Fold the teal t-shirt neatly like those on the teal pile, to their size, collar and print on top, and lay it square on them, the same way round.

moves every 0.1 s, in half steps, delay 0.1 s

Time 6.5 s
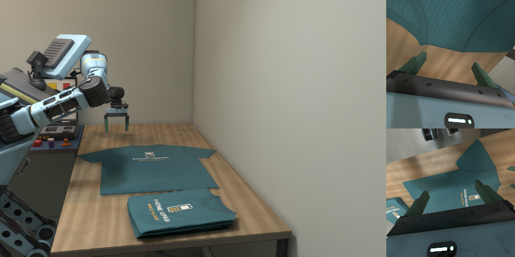C514 R384583687500600500479500598110e404557618 L396636766502598482415493449110e324591805

L522500478514528498500e541474486
L520500482514524498500e535474486
L517500486512520499500e531480487
L513500491510516501500e523480489
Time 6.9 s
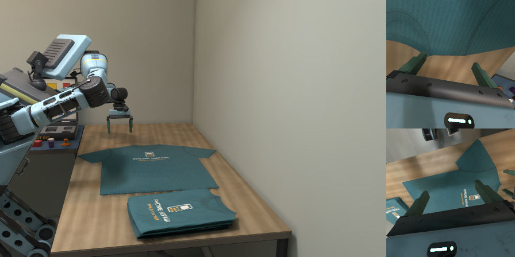C514 R384583687500600500479500598110e404557618 L401636762501600492406498467110e333585802

L508500495508514501500e515482492
L508498495506510499500e513486493
L506500497504506500500e510492495
hold
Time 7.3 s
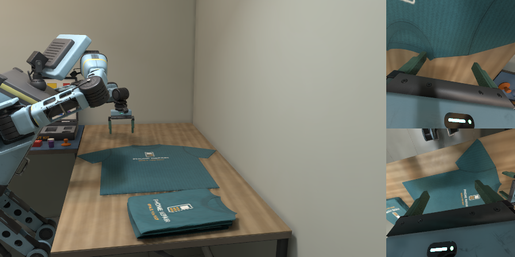C514 R384583687500600500479500598110e404557618 L403636760500600499403500477110e337581800

L500500500502502500500
hold
hold
R504500496500498500460 L500500500500500500460
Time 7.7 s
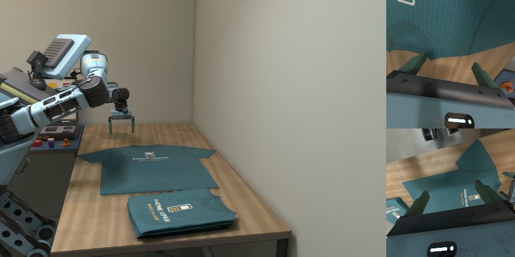C514 R384583687500600500479500598110e404557618 L404636760500600500402500479110e338581800

R507502491500496500500e498490486 L500502500
R510504485500492500500e497482472
R516504478500488500500e496480464 L500504500
R523506467500484500500e499486456 L500504500
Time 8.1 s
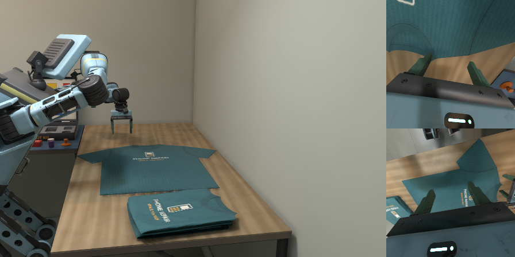C514 R386583686500600500476500597071e404555615 L404637760500600500402500479080e338581800

R530510461500482500500e500490448 L500506500
R535514452500478500500e502496441 L500506500
R538518446500472500500e505510439 L500508500
R544522439500468500500e503510433 L500510500
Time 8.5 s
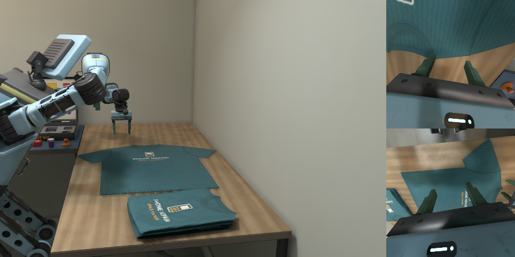C514 R392586677500600500462500593070e404553604 L404638760500600500402500479070e338582800

R545528437500466500500e503516431 L500510500
R545530437500466500500e505530435 L500510500
R545534437498466500500e499526436 L500510500
R544538439498466500500e493518436 L500510500
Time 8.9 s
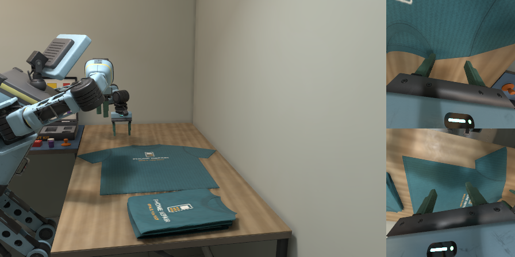C514 R401591664500600501441499580070e405557589 L404640760500600500402500479070e338582800

R542538441500464500500e493526436 L500508500
R542542441500464500500e496536446 L500510500
R540544441500466500500e494540446 L500512500
R538544446500466500500 L500510500500498500500
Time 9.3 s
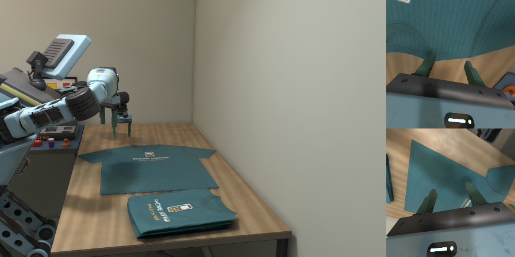C514 R411600651500600500422500562070e404563576 L403642760500600500402500479070e338583800

R536548446498464500500 L500510500
R534550446498464500500 L500508500
R535550448500466500500 L500510500
R535550450500466500500 L500510500
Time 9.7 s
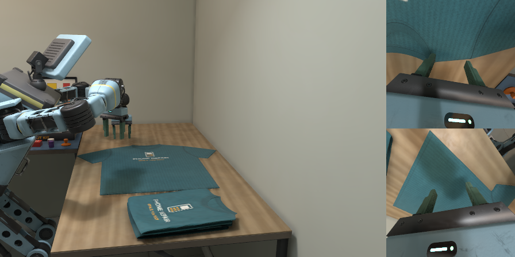C514 R419610639500600500408500540070e402572566 L404644760500600500403500478070e338584800

R533552450500466500500 L500510500
R531554450500466500500e482526464 L500510500
R531556452500466500500 L500510500
R529560455500470498500 L500510500
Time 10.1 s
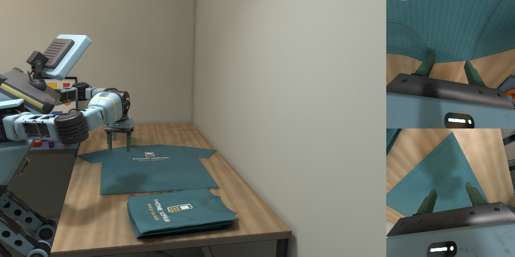C514 R426622628499600500401499515070e399580557 L404646760500600500403500478070e338585800

R528566457500474498500 L500510500
R524566459500476500500 L500510500
R520564466500478500500 L500508500
R517558472500480500500 L500506500
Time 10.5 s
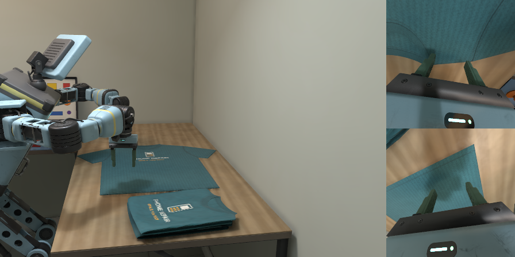C514 R432635618500600500400500494070e395586551 L403648760500600500403500478070e338586800

R514552476500484500500 L500506500
R512542481500488500500 L500506500
R508532485500490500500
R505520491 L500502500
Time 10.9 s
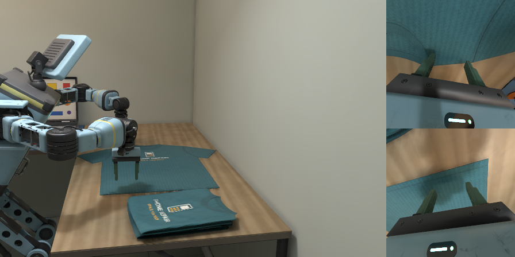C514 R436647613500600500402499482070e393591549 L404650760500600500403500478070e338586800

R504512496500496498500
R502506498
hold
hold
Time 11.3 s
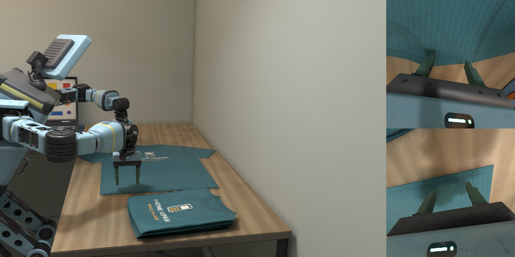C514 R437650612500600500402500478070e393592548 L404650760500600500403500478070e338587800

R502502500 L500504502
R502508500 L500510502
R504514498 L502514504
R504516498500500502500 L504516504
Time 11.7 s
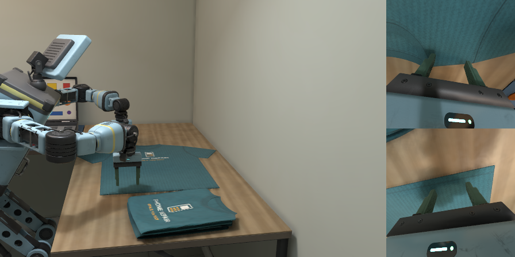C514 R437651611500600500402500478070e393593548 L404651760500600500403500478070e338587800

R506518497 L505518506498502500500
R506518497 L503518506
R504514498 L502516504
R502510498 L502512502
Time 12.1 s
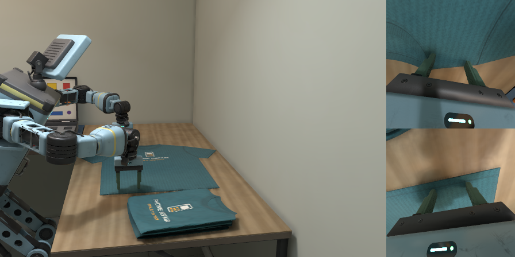C514 R438655611499600500402499478070e393594549 L404655761500600499402500478070e338589800

R502506498
hold
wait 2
R500500500 L500502500
R500504500 L500504500
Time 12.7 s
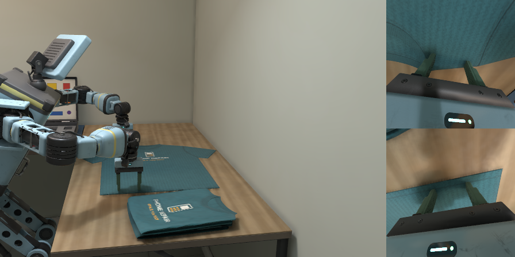C514 R438656611499600500402499478070e393595549 L405656761500600499402500478070e339589800

R500506500 L500506500
R500508500 L500506500
R500508500 L500506500
R500506500 L500506500
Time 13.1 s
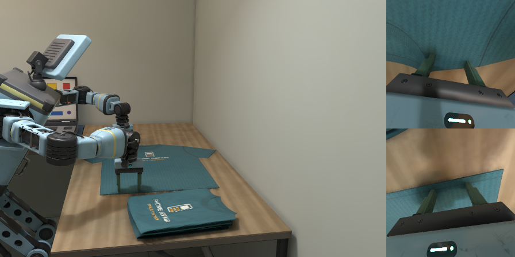C514 R438657611500600500402500478070e393595549 L405657761500600499402500478070e339590800

R500506500 L500508500
R500508500 L500508500
L500506500
hold
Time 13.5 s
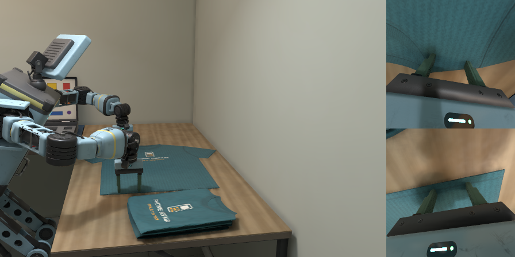C514 R438658611500600500402500478070e393596549 L405658761500600499402500478070e339590800

hold
hold
hold
L500506500500500502500
R500508500 L500508500
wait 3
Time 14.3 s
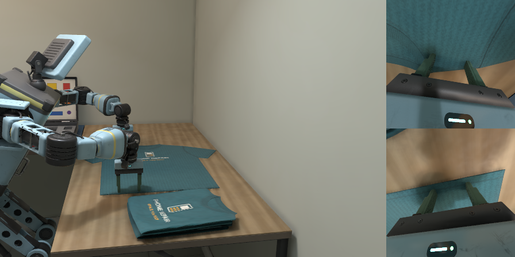C514 R438658611500600500402500478070e393596549 L405658761500600499402499478070e339590800

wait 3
R500508500500500502497 L500508500500500502497
hold
R498508500500500502497 L500508500500500500497
hold
R498510500500500500497 L498508500500500502497
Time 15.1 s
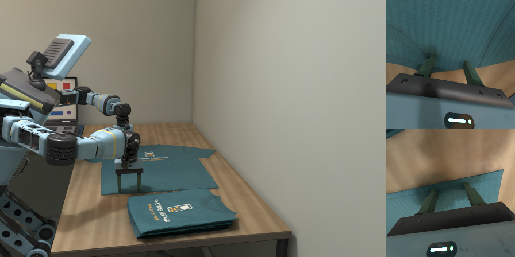C514 R438658611500600500402500478064e393596549 L405658761500600499402499478065e339590800

hold
R498508500500500502497 L498508500500500500497
hold
R500508500500500502497 L498508500500500502497
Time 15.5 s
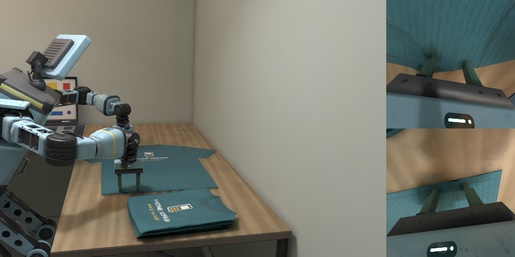C514 R438658611500600500402500478059e393596549 L405658761500600499402500478059e339590800

hold
R500508500500500500497 L500508500502500502497
hold
R498508500500500502497 L498508500500500500497
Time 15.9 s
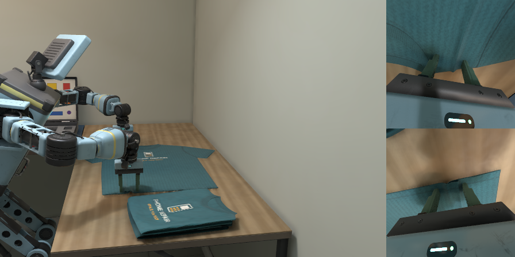C514 R438658611500600500402501478054e393596549 L405658761499600499402499478054e339590799

hold
R500508500500500502497 L498508500500500502497
hold
R498510500498500500497 L500508502500500500497
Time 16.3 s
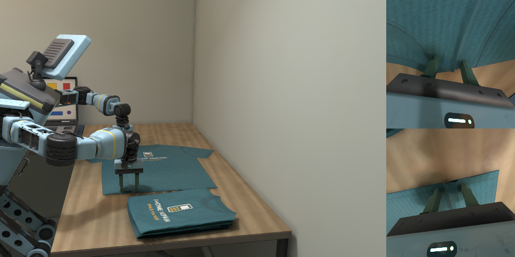C514 R438658611500600501402500478049e393596549 L405658761499600499402499478049e339590800

R498508498
R498508498500500502497 L500508500500500502497
hold
R500508500500500502497 L498510500500500500497
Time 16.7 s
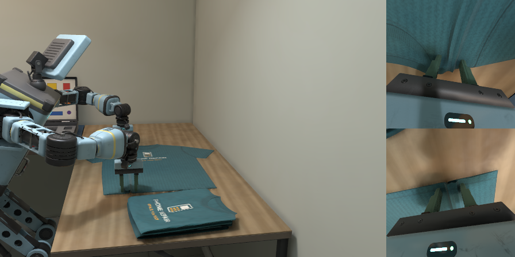C514 R438658611500600500402500478044e393596549 L405658761500600499402499478044e339590800

hold
R500510500500500500497 L498508500500500502497
R500508500
R498508498500500502497 L500508502500500502497
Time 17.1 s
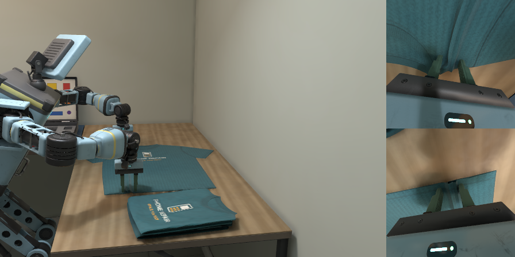C514 R438658611500600501402500478038e393596549 L405658761500600499402499478038e339590800

hold
R500508500498500502497 L498508500500500500497
hold
R500508500500500500497 L498510500502500502497
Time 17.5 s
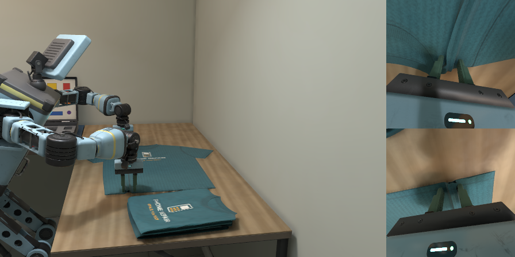C514 R438658611500600500402500478033e393596549 L405658761500600499402500478033e339590800

hold
R498510498500500502497 L498508500500500502497
hold
R500508500500500500497 L500508502500500500497
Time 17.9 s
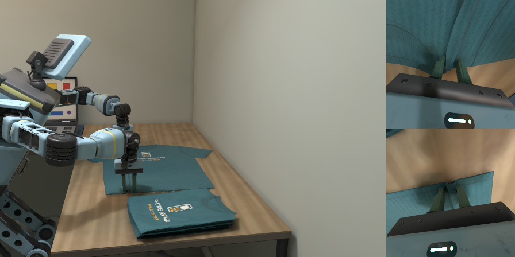C514 R438658611500600501402500478028e393596549 L405658761499600500402499478028e339590799

hold
R500508500500500502497 L498508500500500502497
hold
R500508498498500500497 L500510500500500502497
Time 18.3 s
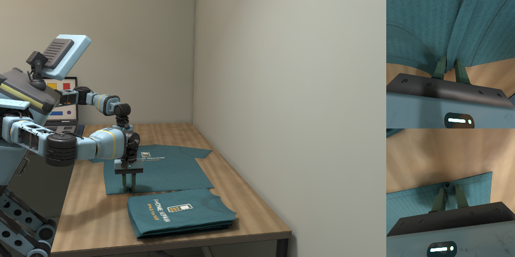C514 R438658611500600501402500478023e393596549 L405658761500600499402500478023e339591800

hold
R498508500500500502497 L498508500500502500497
hold
R500510500500502500497 L498508500500500502497
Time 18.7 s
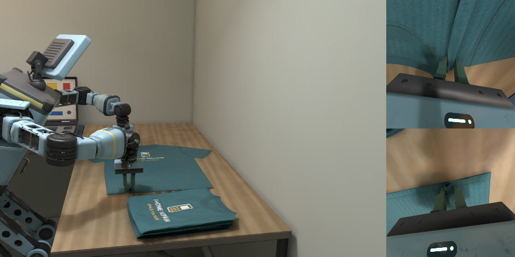C514 R438658611500600500403500478018e393596549 L405658761500600499402500478018e339591800

hold
R498508498500500502497 L498510502500500502497
hold
R500508500500500502497 L498508500500500502497
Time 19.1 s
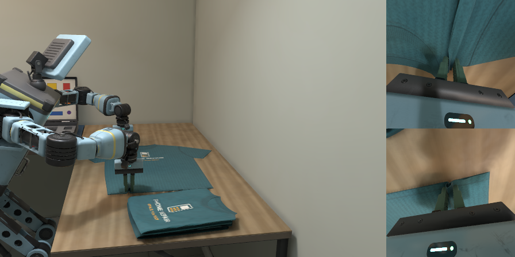C514 R438658611500600500402500478013e393596549 L405658761500600499402499478013e339591800

hold
R500508500498500500497 L498508500500500500497
hold
L498508500500500502497
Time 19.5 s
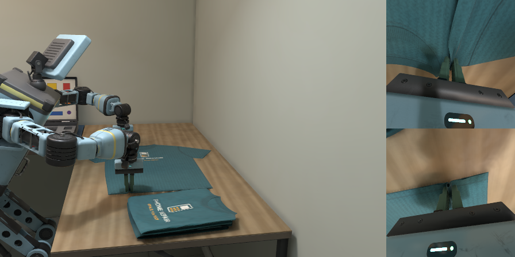C514 R438658611500600500402500478008e393596549 L405658761500600499402500478007e339591800

hold
L498510502
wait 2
L498508500502500502508
hold
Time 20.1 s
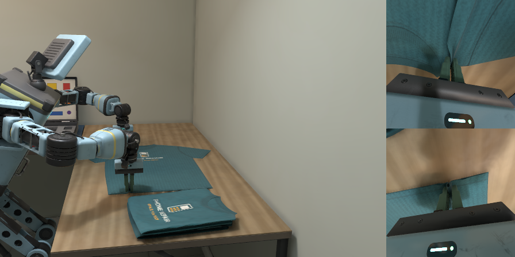C514 R438658611500600500402500478008e393596549 L405658761500600499402499478005e339591800

hold
hold
L498510502
hold
hold
L498508500
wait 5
L498510502500500500490
hold
